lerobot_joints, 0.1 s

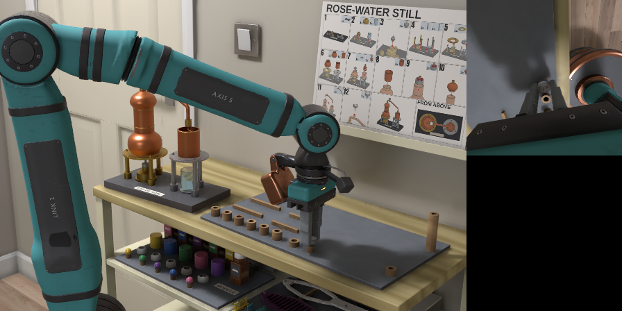R joints 31 -12 124 0 68 -136, 441 -234 42, -1 0 -100, -96 -26 1, 23. Camera -443 -1133 598, 58 76 -29, 80 -61 0
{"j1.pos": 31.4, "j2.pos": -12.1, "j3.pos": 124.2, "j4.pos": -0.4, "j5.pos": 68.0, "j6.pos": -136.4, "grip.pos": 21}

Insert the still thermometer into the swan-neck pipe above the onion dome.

{"j1.pos": 31.3, "j2.pos": -12.8, "j3.pos": 122.3, "j4.pos": -0.4, "j5.pos": 70.6, "j6.pos": -136.3, "grip.pos": 12}
